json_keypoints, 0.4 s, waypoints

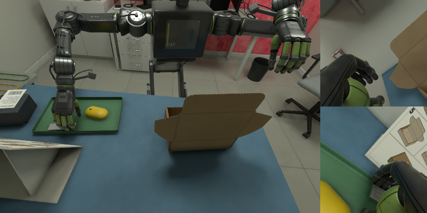R 444 -489 828, 3 -1 -100, 100 -7 3, 56, tips 15 11 124, 21 83 125, 4 82 126, -12 83 122, -27 85 109. L 492 214 1101, 41 -10 -91, -88 23 -42, 33, tips 15 -23 124, 21 -71 126, 4 -71 126, -13 -72 122, -27 -74 109. Base. Camera 883 -204 1367, -68 10 -73, 10 99 4
{"right": {"points": [439.9, -488.3, 948.4, 405.9, -486.3, 827.2, 482.0, -491.6, 829.8], "thumb": [15.0, 11.0, 124.3], "index": [21.0, 82.6, 125.3], "middle": [4.0, 82.3, 125.6], "ring": [-12.2, 83.2, 121.8], "little": [-27.2, 85.3, 109.1]}, "left": {"points": [442.5, 226.9, 1210.0, 468.4, 220.3, 1090.0, 514.8, 208.3, 1112.3], "thumb": [14.6, -23.0, 124.5], "index": [21.0, -70.7, 125.6], "middle": [4.5, -70.9, 125.9], "ring": [-12.7, -71.8, 121.8], "little": [-27.0, -74.1, 109.4]}, "base": [0.0, 0.0, 0.000]}

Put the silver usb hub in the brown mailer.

{"right": {"points": [430.2, -488.0, 944.0, 395.3, -485.9, 822.9, 472.6, -491.2, 825.3], "thumb": [15.1, 10.9, 124.3], "index": [20.8, 83.5, 125.3], "middle": [4.1, 82.9, 125.7], "ring": [-12.3, 83.1, 121.8], "little": [-28.0, 85.6, 109.1]}, "left": {"points": [443.0, 226.9, 1209.8, 468.7, 220.2, 1089.8, 515.3, 208.2, 1112.1], "thumb": [14.8, -23.3, 124.5], "index": [21.0, -70.8, 125.6], "middle": [4.0, -70.5, 125.8], "ring": [-12.6, -71.6, 121.8], "little": [-27.1, -73.5, 109.4]}}
